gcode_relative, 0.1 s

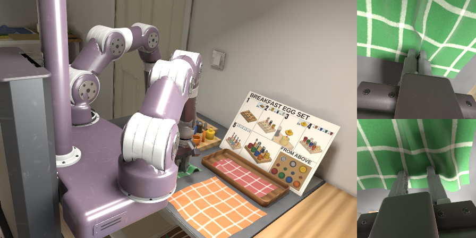R 415 73 813, -1 0 -100, 100 1 -1, 37. L 403 260 813, -2 0 -100, -100 -1 2, 7. Base. Camera -264 -609 1474, 62 66 -42, 76 -64 11

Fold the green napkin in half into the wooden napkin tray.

T1 G91 G1 X1.1 Y-0.1 Z-0.9 A0.3 B-0.3 C-0.1 S41.6
T2 G91 G1 X0.0 Y0.0 Z0.0 A0.0 B0.0 C0.0 S7.3
